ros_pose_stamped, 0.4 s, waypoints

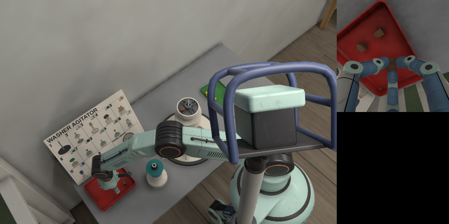R 428 461 63, 1 0 -100, -44 90 0, 13, tips 0 -15 145, 12 7 145, -13 7 146. Base. Camera -125 540 1463, 41 -33 -85, -69 -73 -5
pose: {position: {x: 0.4280, y: 0.4609, z: 0.0633}, orientation: {x: -0.226, y: 0.974, z: 0.000, w: 0.003}}
gripper: {position: 0.0129}
thumb: {thumb_x: 0.0000, thumb_y: -0.0151, thumb_z: 0.1455}
index: {index_x: 0.0119, index_y: 0.0070, index_z: 0.1451}
middle: {middle_x: -0.0126, middle_y: 0.0068, middle_z: 0.1459}
base: {forward: 0.0000, left: 0.0000, turn_left: 0.000}

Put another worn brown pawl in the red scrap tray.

pose: {position: {x: 0.4274, y: 0.4629, z: 0.0261}, orientation: {x: -0.226, y: 0.974, z: 0.001, w: 0.005}}
gripper: {position: 0.0000}
thumb: {thumb_x: 0.0000, thumb_y: -0.0083, thumb_z: 0.1421}
index: {index_x: 0.0066, index_y: 0.0041, index_z: 0.1424}
middle: {middle_x: -0.0046, middle_y: 0.0001, middle_z: 0.1409}
